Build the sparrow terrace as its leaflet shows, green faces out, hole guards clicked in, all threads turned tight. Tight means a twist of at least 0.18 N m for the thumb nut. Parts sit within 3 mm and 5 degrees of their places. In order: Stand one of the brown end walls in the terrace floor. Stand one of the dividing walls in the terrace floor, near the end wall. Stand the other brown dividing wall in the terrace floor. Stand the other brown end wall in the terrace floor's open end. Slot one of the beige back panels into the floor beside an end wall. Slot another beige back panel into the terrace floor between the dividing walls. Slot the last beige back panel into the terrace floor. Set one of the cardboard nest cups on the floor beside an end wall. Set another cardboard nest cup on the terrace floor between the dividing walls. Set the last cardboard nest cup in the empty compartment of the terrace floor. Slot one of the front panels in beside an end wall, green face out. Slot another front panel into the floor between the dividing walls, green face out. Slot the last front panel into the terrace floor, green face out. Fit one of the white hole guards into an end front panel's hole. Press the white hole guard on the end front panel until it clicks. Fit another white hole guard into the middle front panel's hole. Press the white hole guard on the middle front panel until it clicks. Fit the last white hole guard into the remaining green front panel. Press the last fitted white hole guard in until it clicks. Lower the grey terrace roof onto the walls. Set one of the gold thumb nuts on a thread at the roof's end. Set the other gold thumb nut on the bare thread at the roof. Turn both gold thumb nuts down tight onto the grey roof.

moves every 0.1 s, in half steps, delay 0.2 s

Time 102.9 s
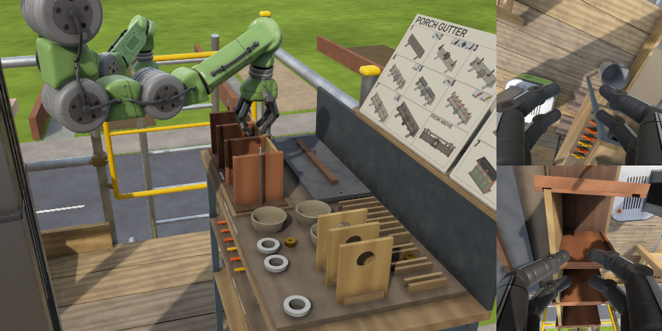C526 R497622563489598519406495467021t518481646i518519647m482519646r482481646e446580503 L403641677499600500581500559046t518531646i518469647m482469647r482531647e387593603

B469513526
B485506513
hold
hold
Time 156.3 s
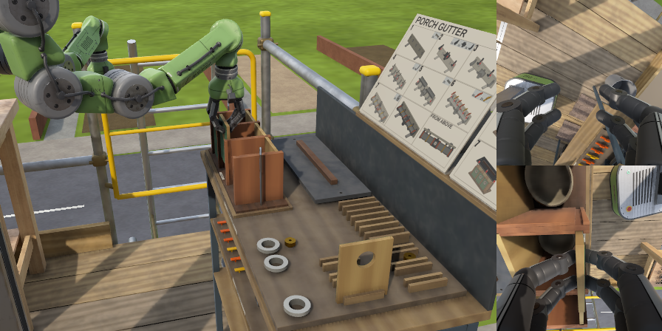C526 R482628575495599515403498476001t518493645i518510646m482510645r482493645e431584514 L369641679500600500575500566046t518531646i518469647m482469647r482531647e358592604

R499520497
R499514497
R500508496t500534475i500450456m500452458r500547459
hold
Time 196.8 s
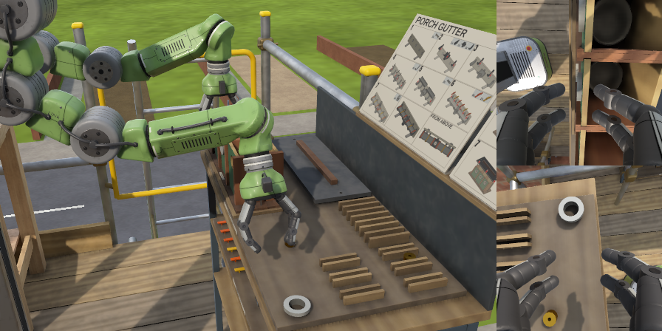C526 R510649461513592464402508485055t518465646i518535647m482535646r482465646e422595483 L478626577500600500597500524034t518525647i518475647m482475647r482525646e404583573

R536518398544528508500
R521530433535520504500
R507540468523512503500
R499530493
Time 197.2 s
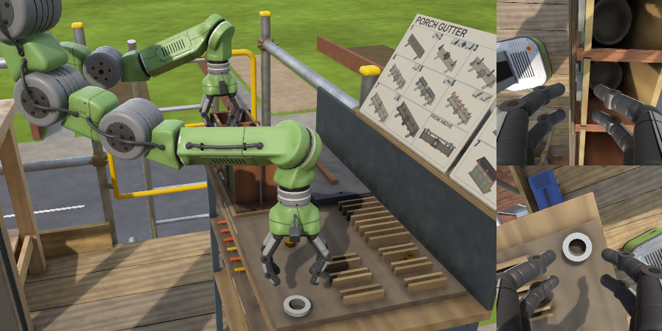C526 R519652439501600493400502507055t518465646i518535647m482535646r482465646e443587468 L479626576500600500597500524034t518525647i518475647m482475647r482525646e404583573

R498510499503502499500
hold
hold
hold
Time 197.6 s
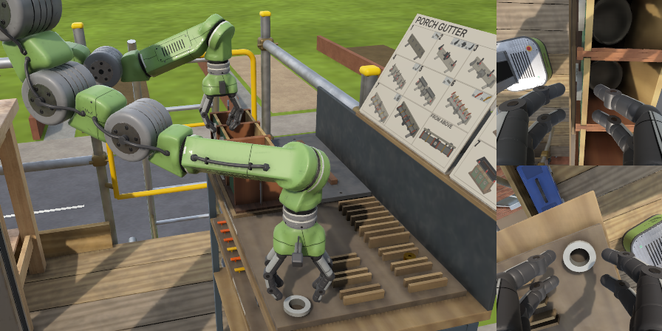C526 R520656437500600501401500511055t518465646i518535647m482535646r482465646e448585463 L478626576500600500597500524034t518525647i518475647m482475647r482525646e404583573

R498500499
R497502501
hold
hold
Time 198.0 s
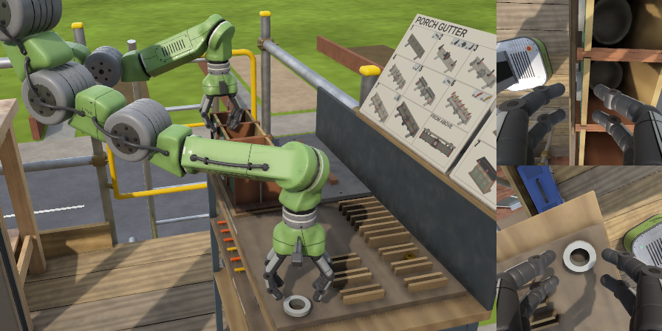C526 R520656437500600501401500511055t518465646i518535647m482535646r482465646e448585463 L479626576500600500597500524034t518525647i518475647m482475647r482525646e404583573

hold
R498518499
R499534497
R499540497498500499500
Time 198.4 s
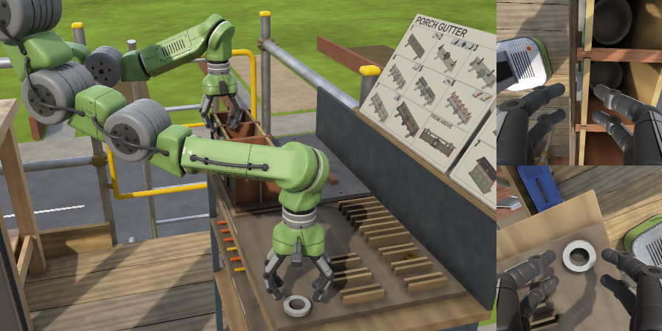C526 R520658437500600501401500511055t518465646i518535647m482535646r482465646e448586463 L478626577500600500597500524034t518525647i518475647m482475647r482525646e404583573

R501534498498500499500t500503500i500497500m500497500r500503500
R498522499t500505500i500495500m500495500r500505500
Ri500495500
Rt500505500i500495500m500495500r500505500
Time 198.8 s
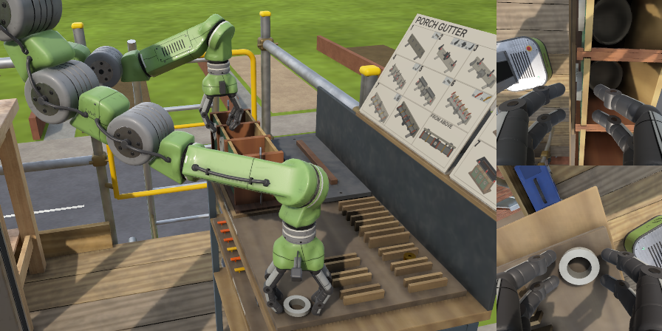C526 R520665437500600500401500511052t518466646i518534647m482534647r482466646e448587462 L479626576500600500597500524034t518525647i518475647m482475647r482525646e404583573

Rt500505500i500495500m500495500r500505500
Rt500505500i500495500m500495500r500505500
Rt500505500i500495500m500495500r500505500
Rt500505500i500495500m500495500r500505500
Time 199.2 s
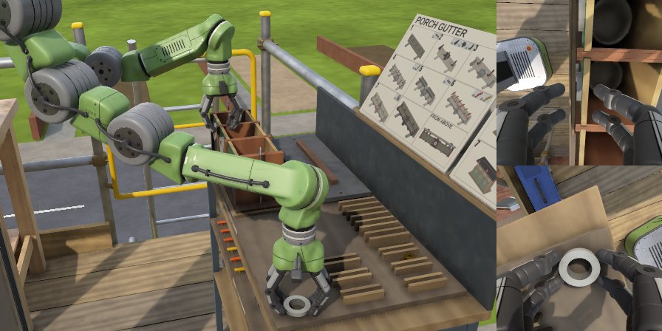C526 R520665437500600500401500511038t518473646i518527647m482528647r482473646e448587462 L478626576500600500597500524034t518525647i518475647m482475647r482525646e404583573

Rt501500500i500495500m500499500r500505500
Rt500502499i500496499m500496499r500503499
Rt500508498i500489497m500488497r500510497
Rt500513496i500482494m500481494r500517494
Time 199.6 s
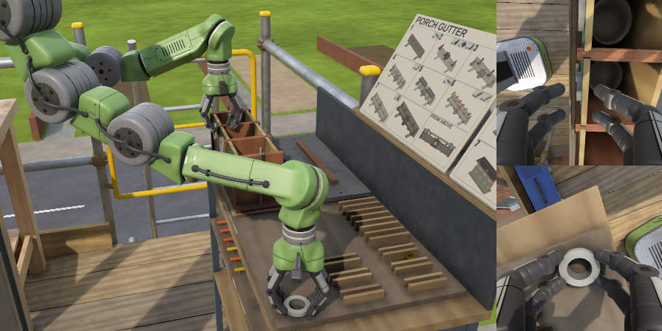C526 R520665437500600500401500511034t519475647i518525647m482526647r482475647e448587462 L479626576500600500597500524034t518525647i518475647m482475647r482525646e404583573

R500494500t500514495i500480492m500480493r500520493
R500468500498498499500i500481493
R498442506492496499500
R490442528474488496500
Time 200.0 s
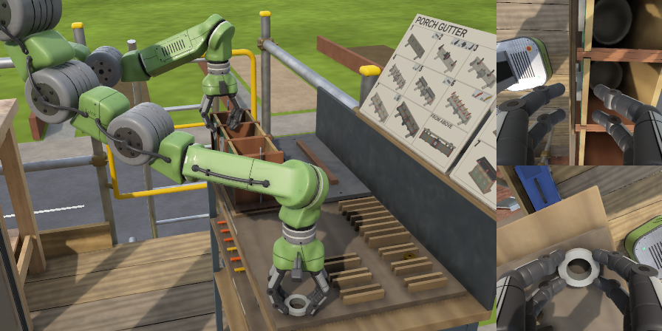C526 R520664437500600500401500511029t519477646i518522646m482523646r482477646e448587462 L479626576500600500597500524034t518525647i518475647m482475647r482525646e404583573

R483458558456480492500
R470476594443474487500
R461486620438470483500
R453494630440466482500
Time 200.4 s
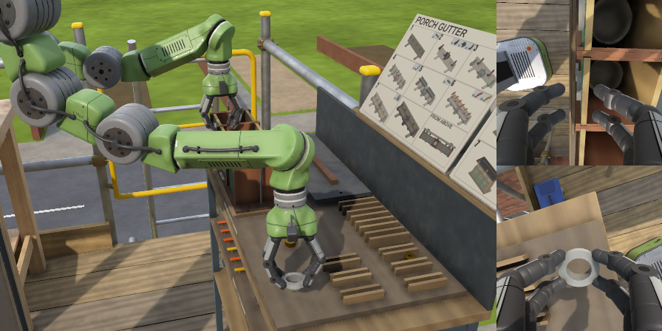C526 R518653445506597477400506500029t519477646i518522646m482523646r482477646e440590471 L479626576500600500597500524034t518525647i518475647m482475647r482525646e404583573

R450496626445464477500
R441500621449460472500
R435500616454454470500
R430500612460446466500
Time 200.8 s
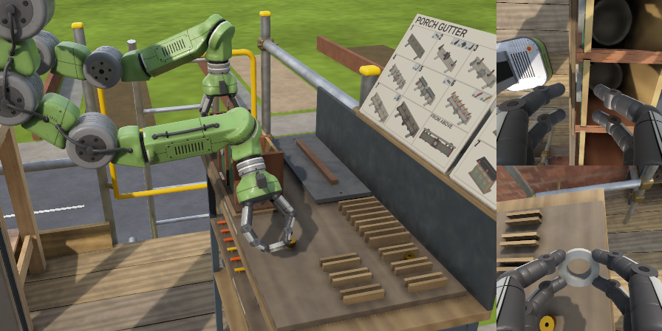C526 R507651474535573442408517466029t519477646i518522646m482523646r482477646e412601486 L478626577500600500597500524034t518525647i518475647m482475647r482525646e404583573

R427498608465442464500
R426498601470438464500
R429498594471436464500
R431498593474432463500
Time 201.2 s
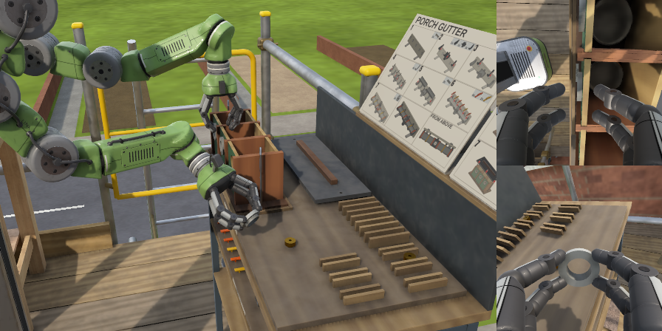C526 R493649497573544448435523428029t519477646i518522646m482523646r482477646e392605478 L478626577500600500597500524034t518525647i518475647m482475647r482525646e404583573

R438494593478432465500 L501498492t500503500i500497500m500497500r500503501
R444492598479432467500 L508490464t500506500i500494500m500494500r500506501
R454492606477432467500 L517484433499500497500
R469492611477434467500 L522486405
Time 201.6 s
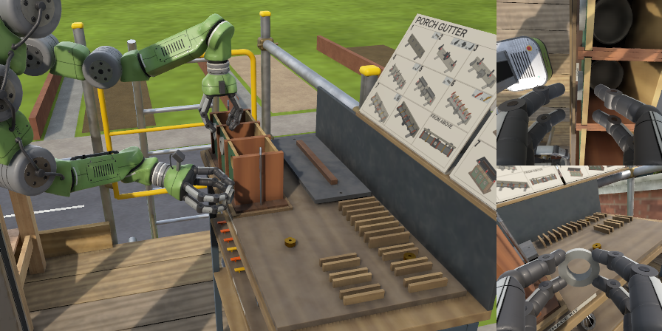C526 R481647516596519479476521405029t519477646i518522646m482523646r482477646e388605467 L478626575500600500597500524037t518526647i518474647m482474647r482526647e404583572

R486490611479440467500 L522494390500500500500
R500492593482454475500 L517502401
R509496567487468484500 L513506427499500502500
R509500536492482492500 L507504462
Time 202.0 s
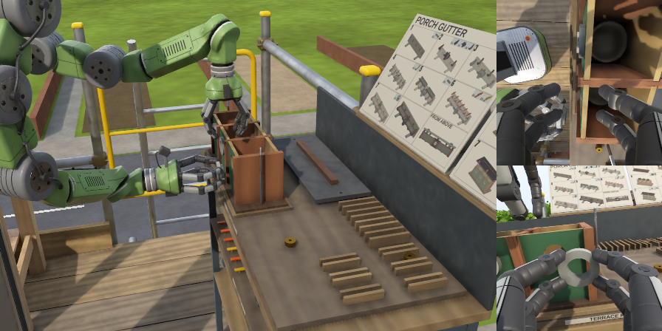C526 R476644540598495521521505402029t519477646i518522646m482523646r482477646e389607465 L483624555501600500597499524046t518531647i518469647m482469647r482531647e408581565

Rt499512496i501482494m501482494r501519493
hold
R498500499500498500500i501482493m501482494r501519493 L498500499
Ri501482493m501482494r501519493
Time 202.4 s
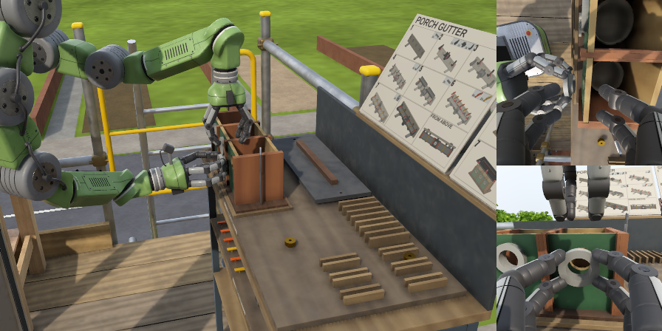C526 R477643547594491532532499405029t519477646i518522646m482523646r482477646e390609468 L484625549500600500597500524046t518531647i518469647m482469647r482531647e411580560

Ri501482493m501482494r501519493
Ri501482494m501482494r501519494
Ri501482494m501482494r501519494
R501500498i501482494m501482494r501519494 L500500500
Ri501482494m501482494r501519493 L502502501
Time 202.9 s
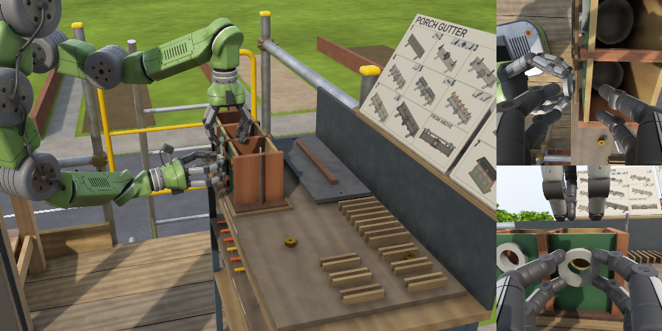C526 R477643547594491532532499405029t519477646i518522646m482523646r482477646e389609468 L484625548500600500597500524046t518531647i518469647m482469647r482531647e410580561

R501498498i501482494m501482494r501519493
Ri501482494m501482494r501519493
Ri502482493m502482494r502519493
Ri502482493m502482494r502519493
R504500500502498496500i502482493m502482494r502519493
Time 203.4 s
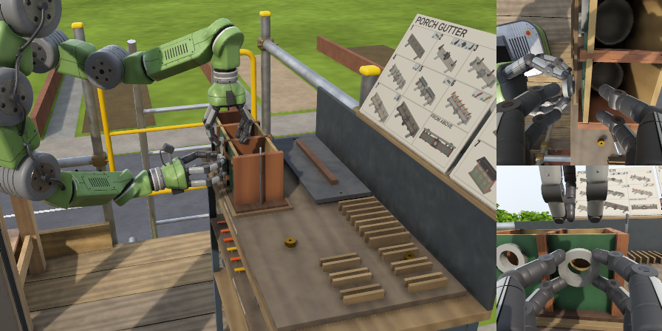C526 R477643547594491532532499405029t519477646i518522646m482523646r482477646e389609467 L484625549500600500597500524046t518531647i518469647m482469647r482531647e411580561

R513498501503496493500i502482494m502482494r502519493
R517500501503496493500i502482494m502482494r502519493
R517500501i502482494m502482494r502519493
R513500501i502482494m502482494r502519493
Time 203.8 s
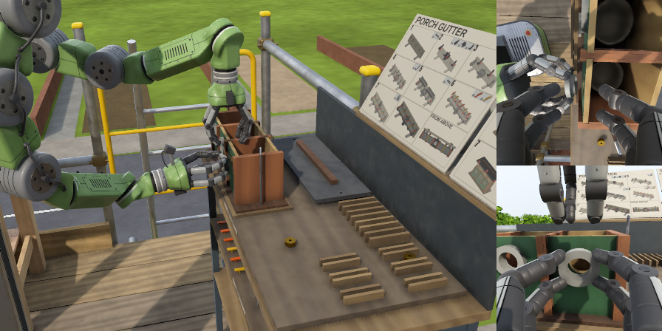C526 R479642547593488534534500406029t519477646i518522646m482523646r482477646e389609468 L484625549500600500597500524046t518531647i518469647m482469647r482531647e411580561

R510498502i502482494m502482494r502519493
R509502499499500502500i502482493m502482494r502519493
R507506494499502502500i502482493m502482494r502519493
R505504493500508506500i502482494m502483494r502519493 L499510497
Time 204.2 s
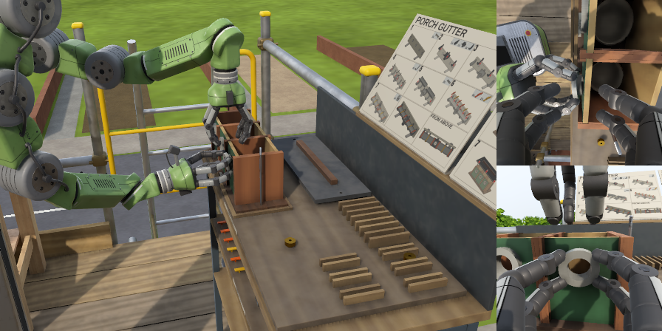C526 R482643548593487534535499406029t519477646i518522646m482523646r482477646e389610470 L484625549500600500597500524046t518531647i518469647m482469647r482531647e411580561

R504500500496514514500i502482494m502483494r502519493 L501530498
R505498504495516517500i502482494m502483494r502519493 L501546498
R505498504496514514500i502482494m502483494r502519493 L501550498
R504498502499508508500i502482494m502483494r502519493 L501548498
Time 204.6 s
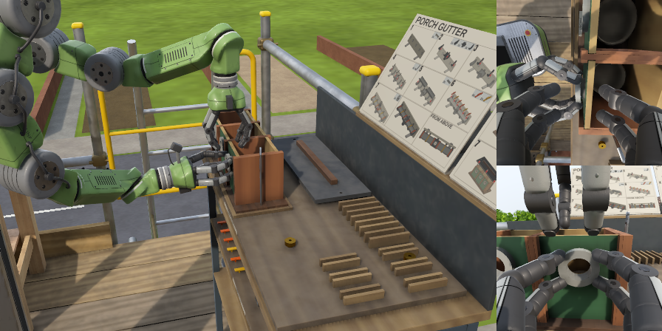C526 R482643548596494528528500404029t519477646i518522646m482523646r482477646e390609471 L484629549500600500597500524046t518531647i518469647m482469647r482531647e410581561

R502498501i502482494m502483494r502519493 L501546498
R500498500i502482494m502483494r502519493 L501536498
Ri502482494m502483495r502519494
Ri502482494m502482494r502519494
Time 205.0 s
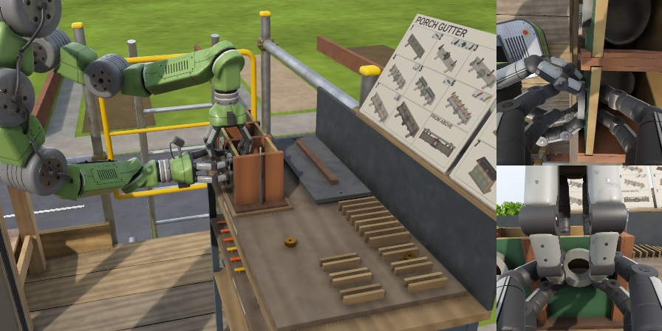C526 R483643548597499523523500403029t519477646i518522646m482523646r482477646e391608472 L484639549500600500597500524046t518531647i518469647m482469647r482531647e409586561

Ri502482494m502482494r502519494
Ri502482494m502482494r502519493
Rt499506498i501491497m501491497r501510497 L501500498t500495500i500506500m500505500r500494500
Rt500501500i500499500m500499500r500501500 L503500499
Rt500501500i500499500m500499500r500501500 Lt500495500i500506500m500505500r500494500
